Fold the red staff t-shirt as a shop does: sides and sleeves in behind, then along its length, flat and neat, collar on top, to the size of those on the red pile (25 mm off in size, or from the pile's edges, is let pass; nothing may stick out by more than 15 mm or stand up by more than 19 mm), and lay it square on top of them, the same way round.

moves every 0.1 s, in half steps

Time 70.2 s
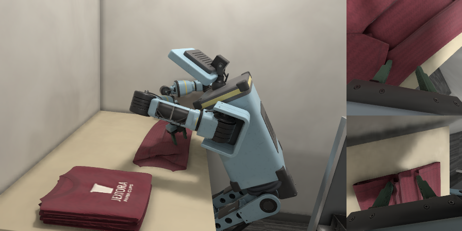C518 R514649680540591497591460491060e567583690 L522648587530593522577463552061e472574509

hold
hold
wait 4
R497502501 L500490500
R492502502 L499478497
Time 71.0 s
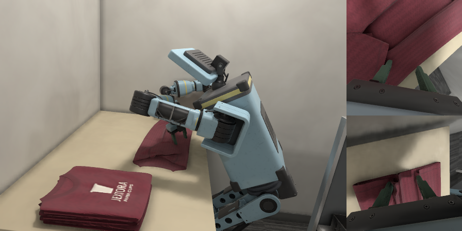C518 R514649680540591497591459490059e567583690 L522647587530593522577463552061e472574509

R487502501 L499466494
R484502499 L498462492500502500500
R483502500 L498462489499506504500
R483502500 L495466487497512508500
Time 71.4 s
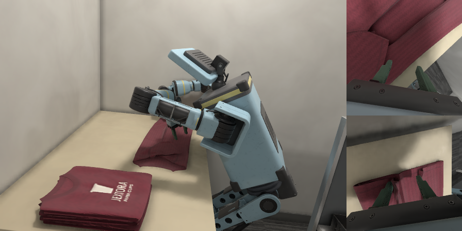C518 R511649680541591497591459490059e564583689 L521638585529593521579465550061e473569506

R483502503 L491468482498516511500
R482502502 L488470479498516511500
R483502500 L485472475497514512500
R483502500 L482476473495516511500
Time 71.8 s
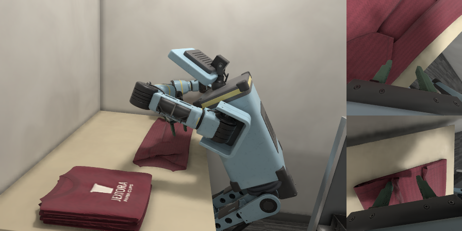C518 R508649680541591497591459490059e561583688 L519633581524596516586472542061e474564504

R484502501 L479480471496516509500
R483502500 L477482467498516511500e504478473
R483502500 L475486466498514511500
R483502500 L477492470496512509500
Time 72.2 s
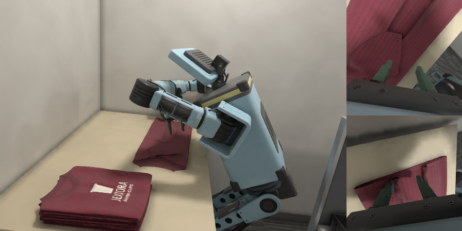C518 R504649681541591497591459490059e557583686 L513629573517598511593480531061e474560498

R483502500 L480498476497510508500
R484502501 L485500483498508506500
R490502500 L491500489
hold
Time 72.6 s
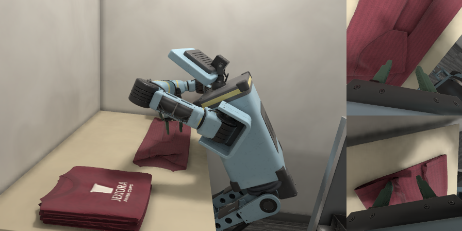C518 R501649681541591497591459490059e555584685 L511629570514599509595484527061e474559495

hold
hold
R499498504
R500496507
R501494506
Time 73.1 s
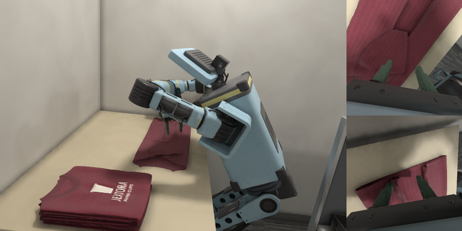C518 R501649681541591497591459491060e555584685 L511629570514599509595484527061e474559495

R503494502
R507496500
R514498500
R518500498
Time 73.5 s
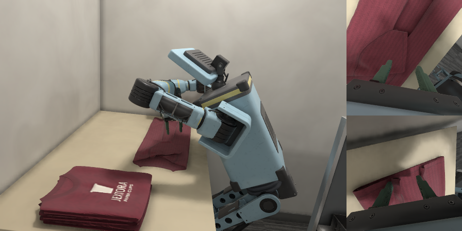C518 R503648682540591497591459490060e556583686 L511629570514599509595484527061e474559495

R520500499
R520500499e517490507
R520500499e517492507
R519500496
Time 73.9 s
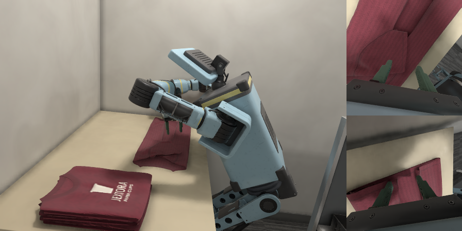C518 R508648681540591497591459490060e560582687 L511629570514599509595484527061e474559495

R520500499
R517498500
R514500500
R510504500 L500500500
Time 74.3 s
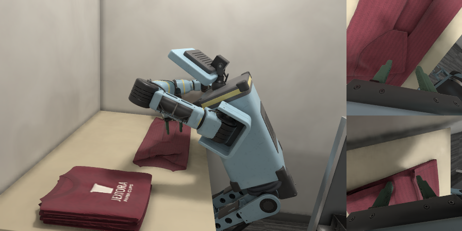C518 R511648681540591497591459490060e564582689 L511629570514599509595484527061e474559495

R506506499
R503508499
R500508500
hold
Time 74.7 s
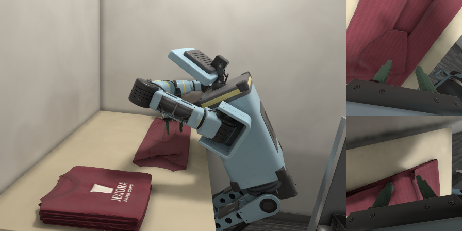C518 R512649681540591497591460490060e565583689 L511628570514599509595484527061e474559495

hold
hold
R502484501
R500468500
R499460497502506504500
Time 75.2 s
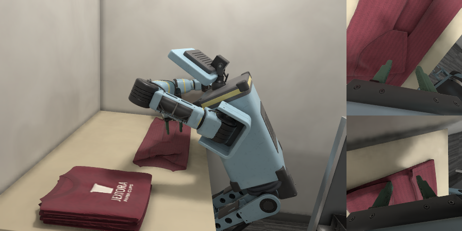C518 R511645681540592497591460490060e565582689 L511629570514599509595484527061e474559495

R498462492505510511500
R493468478505516518500
R489474466507520522500
R487482455508520520500
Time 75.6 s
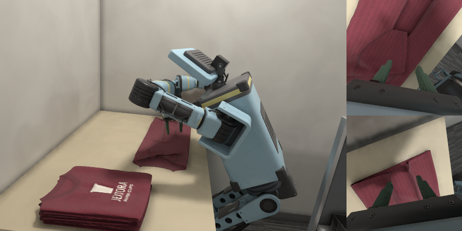C518 R510639676527596498593473477060e570580690 L511628570514599509595484527061e474559495

R485486451506516519500
R489494456504512515500
R492498466503510509500e503492499
R496500481501506506500
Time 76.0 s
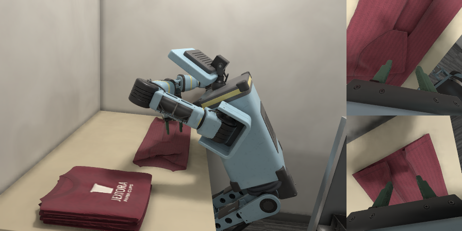C518 R508637668518598499593482468060e572578691 L511628570514599509595484527061e474559495

hold
hold
hold
R500496500 L500496500
R500482500e500510500 L500484500e494512498
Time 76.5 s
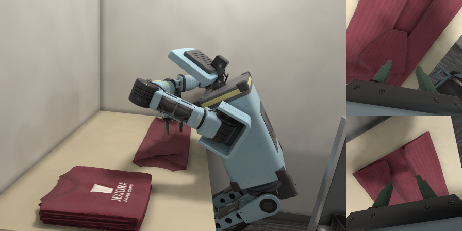C518 R508637667517598499593483467060e572578691 L511628570514599509595484527061e474559495

R499466502e500512500 L500466500e491514496
R499454502e500500500 L500454500e492504494
R500446500502500501500e499490497 L500448500502500501500e497496498
R500448500e499482497 L500450500e498488499
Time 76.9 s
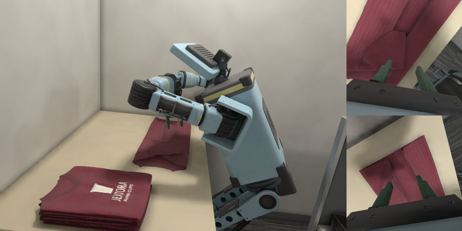C518 R508627667517599499593484468060e572578691 L511619570514599510595484527061e473560494

R500458500e501478496 L500456500e503482499
R500456500e499476494 L500456500e503480499
R500454500e499474494 L500454500e504478501
R500462500e499478494 L500462500e504482501
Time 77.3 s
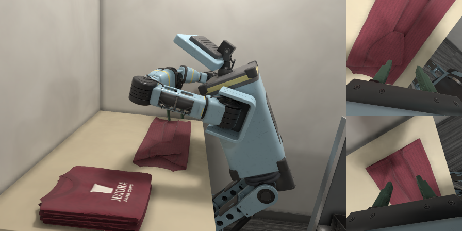C518 R508618667516599499593484468060e572573690 L511610570514599510595484527061e473556493

R500472500e500482493 L500472500e504488501
R500474500e501480491 L500474500e507490500
R501486498498500499500e501488491 L500484500498500499500e507500500
R501502498e499506494 L501498498e502516501
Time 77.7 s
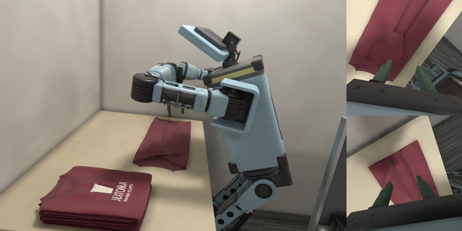C518 R508612667516599499593484468060e572569688 L511603570514599510595484527061e475554493

L500504500
hold
hold
hold
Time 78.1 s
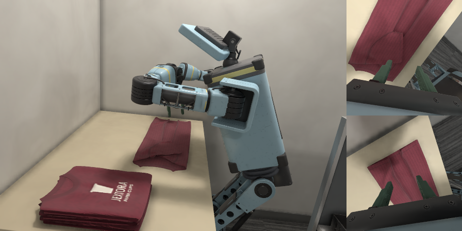C518 R508612667517599499593483468060e572571688 L511604570514599509595484527061e475556493

R498500492500502500490 L491500499500494500490
R495504482502504501500e496494499 L478502497497488501500
R492506470502508504500e491488499 L465504495496482502500
R489506463501512506500e494496498 L456506494496476502500
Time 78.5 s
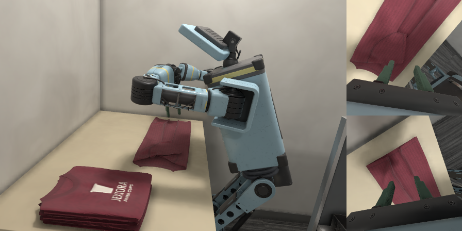C518 R507613663516599499592485464050e571570687 L506604569513599509592485535051e474556492

R489508456501512506500e486500495 L448508494495470504500
R487510452503514507500e485506494 L442510492495468504500
R483512450502514508500 L442512492495468504500
R483512450502514508500 L441512494495466504500
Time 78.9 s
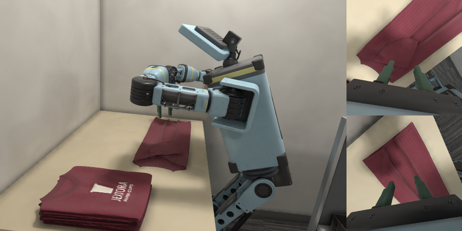C518 R504615653511599499589490455050e567571686 L495606568509599508582488555051e474556488

R483512450500514507500 L445512496495466504500
R483512450500514507500 L445512496495466504500
R481512453503514507500 L446514497494468505500
R482514452503514507500 L446516497494468505500
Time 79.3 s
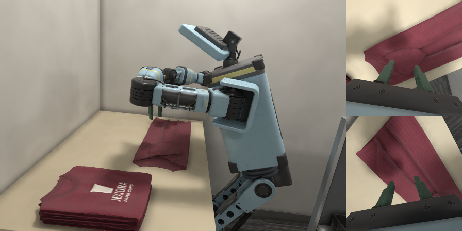C518 R501618644506600499585494447050e562573684 L484609567505600506568492573051e474556487

R481514453502514508500 L450516499495466504500
R483512454500514507500 L451516498493466503500
R481512453501514506500 L452516499493468503500
R481514453501514503500 L453516502495468504500
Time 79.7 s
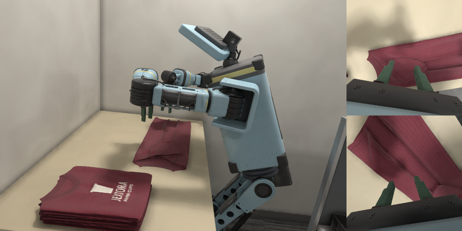C518 R497621634501600500579499438050e556576680 L473612566502600501548498588051e474557489

R480514455500514500500 L453518502498466503500
R480514455500512500500 L454518503500466500500
R480516455500512500500 L455520506502466501500
R478516454500512500500 L455522506502466501500
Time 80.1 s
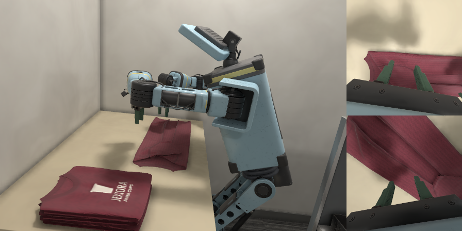C518 R492624622501600500571500430050e548579674 L462617567500600500522500598051e474559491

R478516454500512500500e466504472 L458524505500466500500
R477516455499512502500 L458524505500466500500
R476514457499512502500 L458524505500466500500
R476516457500512500500 L459526506500468500500
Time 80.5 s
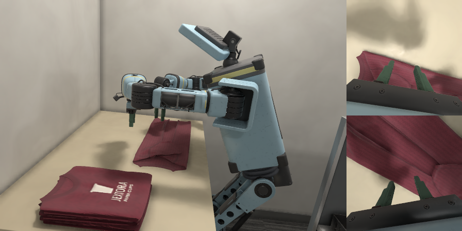C518 R488628613501600500565500424050e541580668 L453622568501600500497500600051e474562494

R475516456500512500500 L459528506499466502500
R475518456500512500500 L461528507499466502500
R475518456500512500500 L463530508502466501500
R475516459500512500500 L463530508502468501500
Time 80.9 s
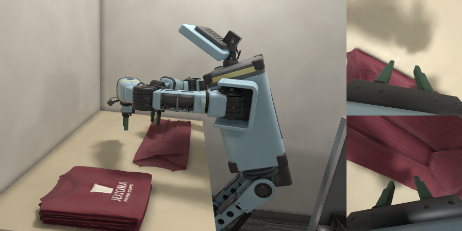C518 R483631604501600500558500419050e534582660 L446628570501600500475500597051e475566499

R476514461499512502500 L466528508500470500500
R477514467501510503500 L472524510500472500500
R481512475502508501500 L478520507500478500500
R486508481500506500500 L485514504501486503500
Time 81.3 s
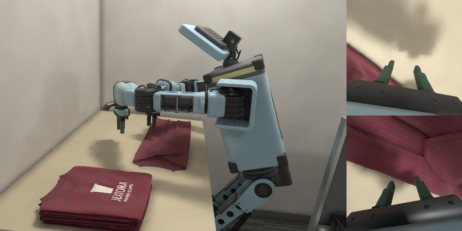C518 R477635596501600501551500414050e529584652 L438634571501600500453500588051e476569505

R494504491 L492508502501492503500
R499500497 L499502502500498500500
R500500500
hold
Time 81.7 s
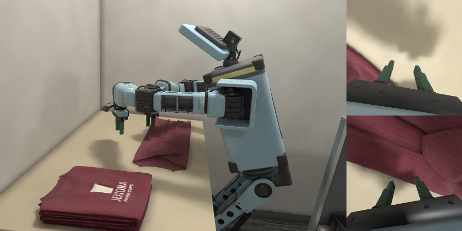C518 R477635595501600500550500413050e528584651 L437635572500600500450500587051e477569506

hold
Re503520495
Re508542488
Re510550482
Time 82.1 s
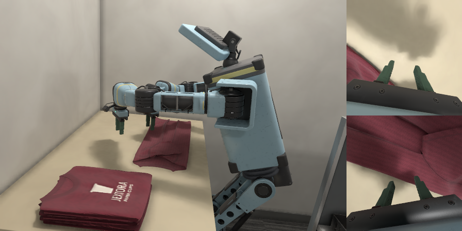C518 R476635595500600500550500413050e529589650 L437635572500600500450500587051e476569506

Re510550478
Re510548475
Re510546475
hold
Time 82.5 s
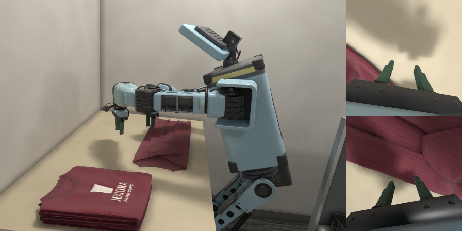C518 R476635595500600500550500413050e531599645 L437635572500600500450500587051e476569506

R502500501
hold
hold
hold
B500499498
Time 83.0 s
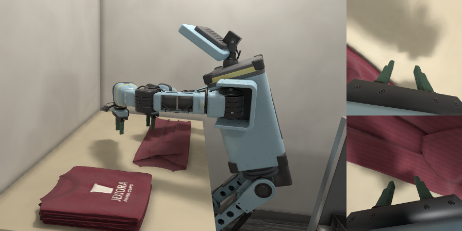C518 R477635595500600500550500413050e532600645 L437635572500600500450500587051e476569506

B500497490
B501494477
L501500503 B502490463
B503487452
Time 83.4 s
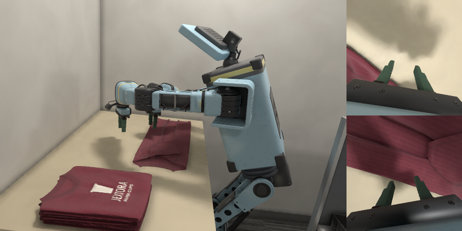C518 R480635604500600501545500410050e538600651 L440635583500600500455500590051e475569516

B503484442
B503482433
B503480427
B503479424
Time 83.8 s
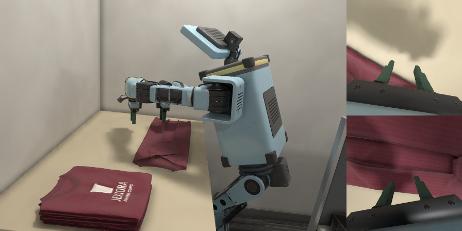C518 R495635632500600500527500404050e561600666 L451635619501600500473500596051e473569546

B503479424
B503480426
B503482432
B503484440
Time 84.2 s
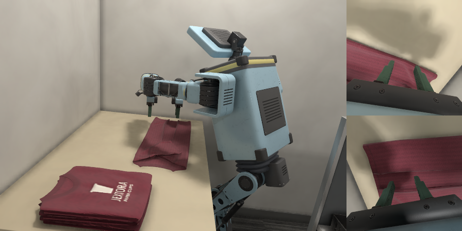C518 R518635659500600500505500400050e590600678 L473635657500600500495500600051e478569580

B503486448
B502489459
B502492471
B501496486
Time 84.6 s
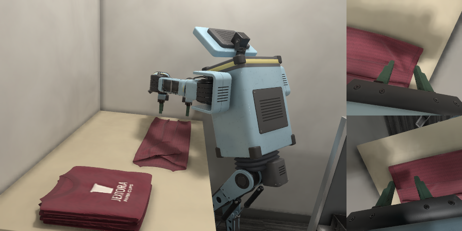C518 R534635672500600500493500400050e608600682 L488635675500600500507500600051e484569600

hold
hold
hold
hold
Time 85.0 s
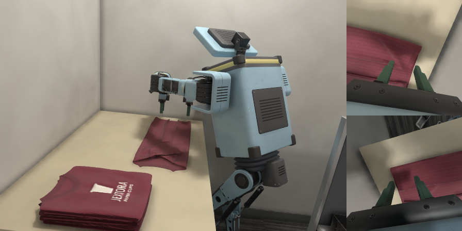C518 R535635673500600500492500400050e609600682 L490635676500600500509500600051e484569600

hold
R499506502 L499506502
R495510504e501492506 L497510505
R495518507500498500500e503488507 L494518508
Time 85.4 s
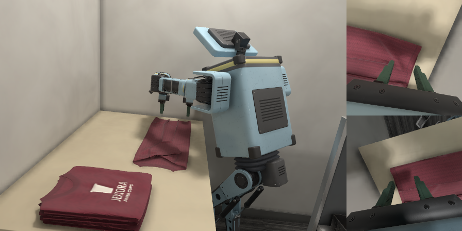C518 R535636673501600500492500400050e609599683 L489636677500600500509500600051e485570601

R493522510e503490507 L495522511500498500500
R493528510e503490507 L495526511
R493530510e503488507 L496530509
R494530508499498502500e502494504 L495530507502498501500
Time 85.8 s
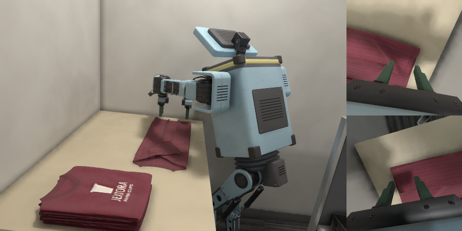C518 R533642675501600500492500400050e609597684 L488641679501600500508500600051e488573603

R497532505 L497532505
R499534502 L498532503
R500530500 L499530502499500502500
R500530500 L500530500
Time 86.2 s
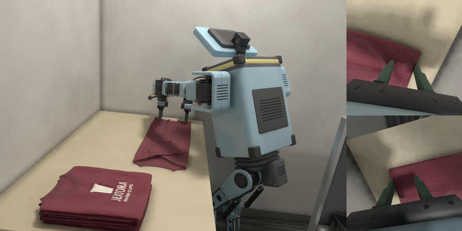C518 R533649676500600500493500400050e610598683 L488648680500600500507500600051e491577605

R500526500 L500526500
R498520499 L498520499
R500514500 L500514500
R500508500 L500508500
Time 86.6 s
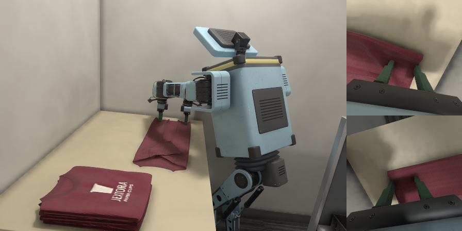C518 R533653676500600500493500400050e610600682 L488653680500600500507500600051e493579605

hold
hold
R500504500500500500490 L500502500500500500490
R500504500500500500490 L500502500500500500490
